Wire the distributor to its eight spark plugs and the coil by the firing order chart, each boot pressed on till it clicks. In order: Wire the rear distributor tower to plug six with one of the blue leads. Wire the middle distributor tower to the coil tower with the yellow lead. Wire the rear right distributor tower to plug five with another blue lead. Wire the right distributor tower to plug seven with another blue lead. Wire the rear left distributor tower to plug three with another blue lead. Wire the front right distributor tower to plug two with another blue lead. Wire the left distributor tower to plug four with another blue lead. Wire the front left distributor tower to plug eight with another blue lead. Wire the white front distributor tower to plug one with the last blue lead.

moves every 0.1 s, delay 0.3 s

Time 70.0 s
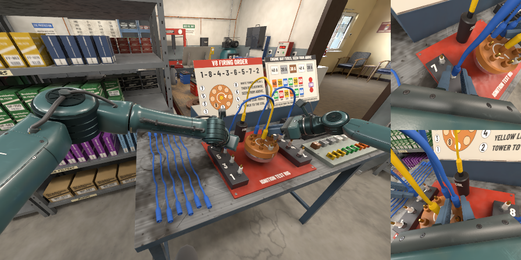C534 R571585376435552555565500576023e626546273 L531591361536571561586500449023e442530308

R529477472 L485473477e480479493
R523480470497499497500 L483475479498502501500
R514487469493499493500 L482482484495505503500
R501495472490498489500 L482492493494507504500
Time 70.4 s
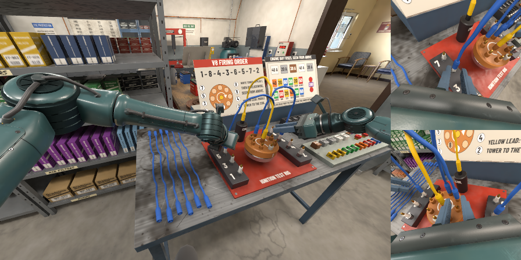C534 R582576367435552555565500576023e630544262 L526581353536570561586500449023e435521306

R492502475488498487500 L484501501493509505500
R486506478488499486500 L485506507492510506500
R483507480488499486500 L486508509492510506500
R480508480488499486500 L485510509492511507500
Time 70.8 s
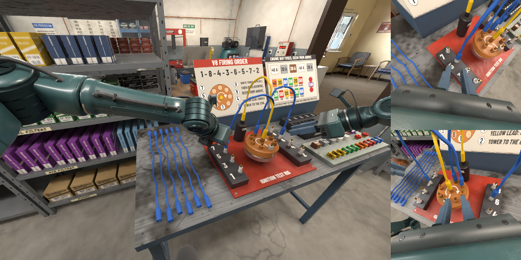C534 R585572356442566548564500577023e632543256 L519576349537576553582500442023e428517303

R479508480488499487500e495492515 L484511510493512508500
R476508480488499487500e494489518 L482511511493513508500
R475507481489500487500 L481510511493514509500
R474506482490500489500 L479510510493514510500
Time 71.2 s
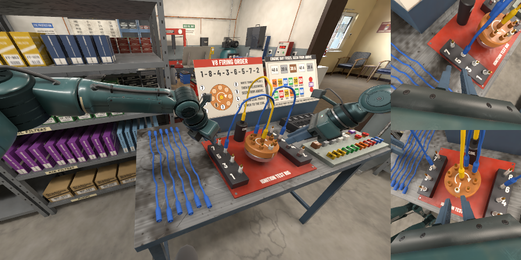C534 R576576345460586532563500578023e631541260 L511581353536587535569500428023e423522304

R474505483491501490500 L478509509494514510500
R474503485492501492500 L477508509495514510500
R473502486493501493500 L476506509495515510500
R474502487494502494500 L475505509496515510500
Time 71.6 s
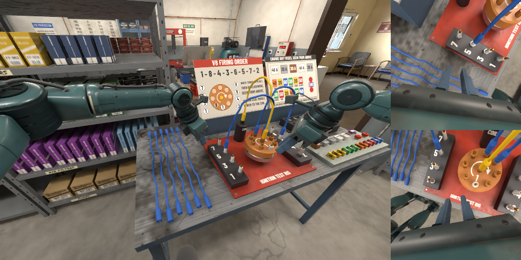C534 R567578338475595520563500577023e628537267 L504585357530593520555500416023e424526305

R475502488495502495500 L475506509497515510500e508502502
R474501489495503495500 L473506509497515510500e509499502
R475500490496503496500 L473504510497514510500
R475500490496503496500 L473504511498515510500
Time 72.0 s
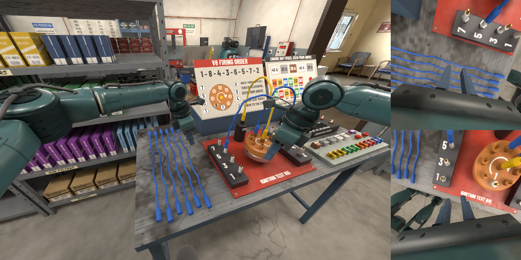C534 R554579331487599511566500575023e621533280 L491588362517598506531500405023e427530306

R476500490496503497500 L472504511499515510500
R476500490495503497500e482489518 L472504511500515510500
R477501491495503496500 L472504513501515511500
R478502491495504495500 L471505514501515511500
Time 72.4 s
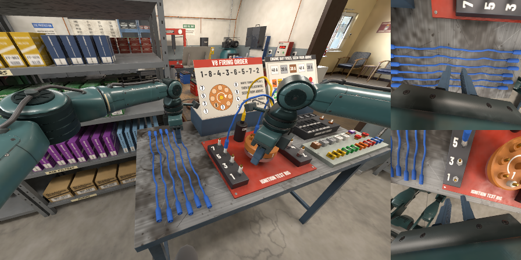C534 R543579326494600506570500572023e614530289 L479590366503600500509499400023e431531307

R478502490494504495500 L472506515501515510500
R479502490493504495500 L472506516502515510500
R479503490493503494500 L472506518502516510500
R479504490492504494500 L472506519503516510500
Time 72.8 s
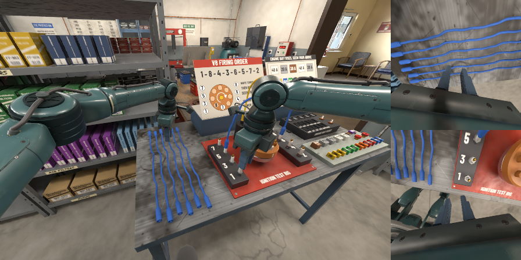C534 R533580322502600498574500567023e603525297 L466592372488599502485500401023e433532308

R478504490492504494500 L473505519504515509500
R478505489492504494500 L475504520504515509500e500501500
R477505489492504494500 L476505520504515509500e501500500
R476506489492505495500 L478504521505515508500e497502500
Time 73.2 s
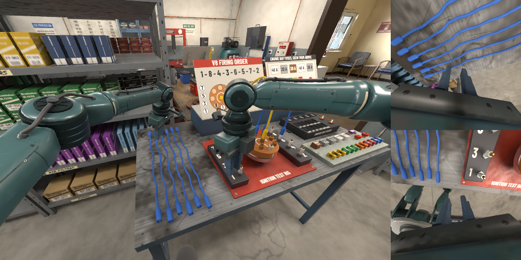C534 R523581317511598486578500563023e591524305 L454594380475596510462500408023e433534308

R474507489492505495500 L478503521506515508500
R472507489492505495500 L479502521506515508500
R470507489493506496500e466505509 L482502522506515507500
R468508489494506497500e466504507 L484501522507515507500
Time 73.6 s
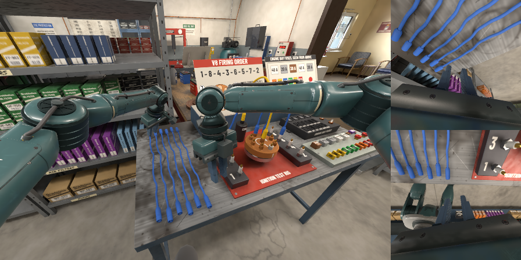C534 R514584313517595475582500558023e580525310 L445596389467592522444500417023e433535308

R466509489494506497500e464508506 L486499521507516506500
R464510489494507497500e464509504 L488498521507516506500
R461511489495507498500 L490498521508515505500
R459513489496507499500 L492498521508516505500
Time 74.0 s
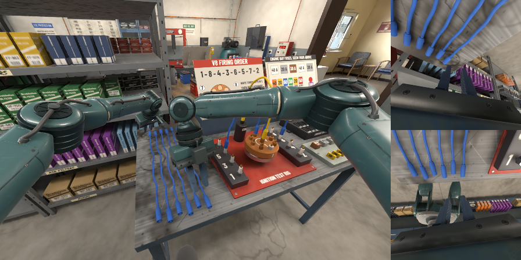C534 R498588307521590462587500549023e561528315 L436597399465584541424500435023e429537308

R458516489497507499500 L493500520508516504500
R461520490498507499500 L495506518508514503500
R467524492498506500500 L497512515507511503500
R479525495499504500500 L498516510504507502500
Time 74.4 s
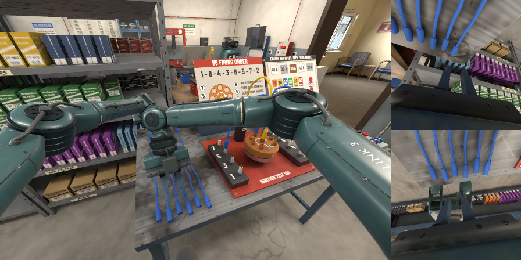C534 R480593302520587454592500539023e544534315 L432596409471576558410500455023e424538307

R490522498500502500500 L499516505502504500500
R496513499e495505499 L500510501
R499504500e498500500 L500504500
Re502499500
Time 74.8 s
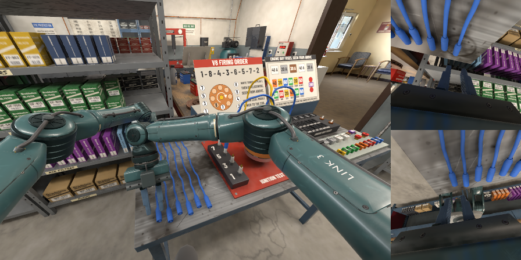C534 R470604299518585451594500533023e534542313 L431602413477571566406500467023e424543307

hold
hold
hold
hold
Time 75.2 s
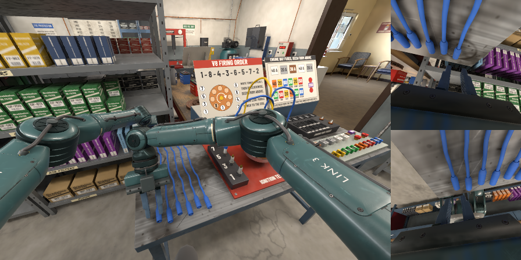C534 R470605299517586451594500533023e534542313 L431604413477571567406500467023e424544307

R500512506500499500500 L502512500
R501522511 L503523500500501501500
R501522508500499500500 L503523501
R500518503 L501517501
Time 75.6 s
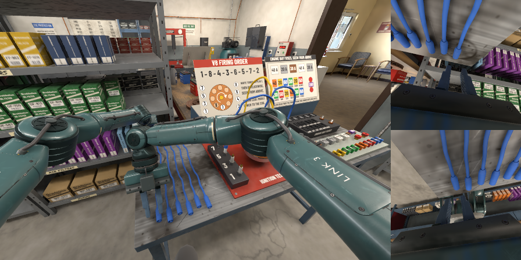C534 R470607300517586452594500534023e533543313 L431605413477571567406500467023e424545307

R500513499 L500512500
R500508499 L500508500
R500504500 L501504500
hold
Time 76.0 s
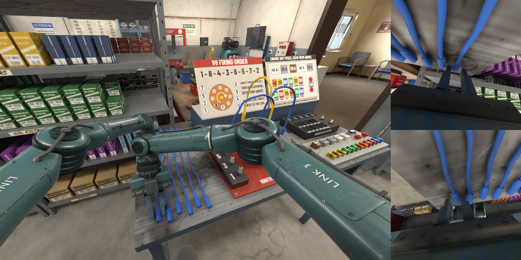C534 R470614302518586452594500535023e532547312 L432613413477571567405500467023e427550307

hold
R500502501500500500477 L500502500500500500477
hold
hold
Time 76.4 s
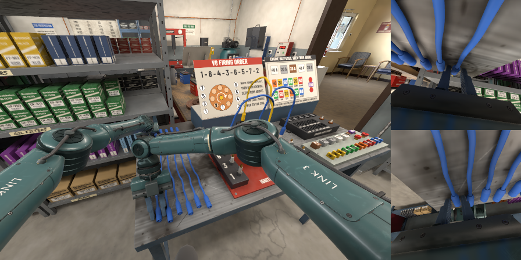C534 R470615302518586452594500535023e532548312 L432614414477570567405500467023e427552307

hold
hold
hold
R498491499e499491501 L498491500
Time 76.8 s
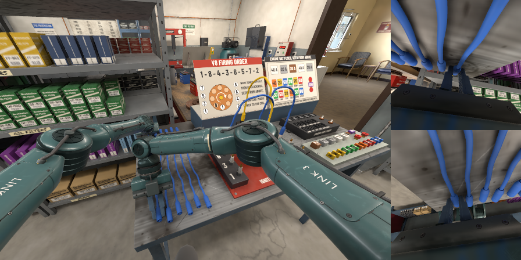C534 R471615302519586452594499535014e532548312 L432614414477570567405500468014e427552307

R499479500 L498481499
R509467504501498501500 L499475495498499499500e491477500
R519460508502496501500 L499479490495497498500
R528460513503495501500 L498487487493495497500
R534462516504494501500 L498495484492494497500
